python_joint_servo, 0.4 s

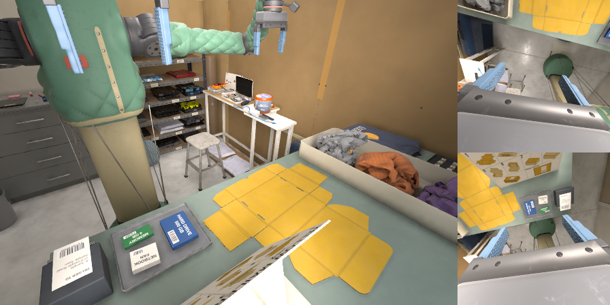R joints 106 25 -87 98 106 -98 74, 736 -10 517, -1 1 -100, 0 -100 -1, 110. L joints -41 79 69 129 101 -116 32, 442 544 479, -1 1 -100, 0 -100 -1, 110. Torso joints 761. Base. Camera 1095 -68 560, -72 47 -51, 55 84 0
right.servo_j([1.852, 0.444, -1.520, 1.711, 1.842, -1.715, 1.293])
right.gripper.move(0.110)
left.servo_j([-0.722, 1.375, 1.202, 2.249, 1.769, -2.019, 0.559])
left.gripper.move(0.110)
torso.move(0.761)
base.move(0.000, 0.000, 0.000)

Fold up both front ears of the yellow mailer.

right.servo_j([1.844, 0.461, -1.518, 1.705, 1.842, -1.713, 1.270])
left.servo_j([-0.726, 1.405, 1.191, 2.251, 1.777, -2.006, 0.587])
base.move(-0.002, 0.001, 0.004)
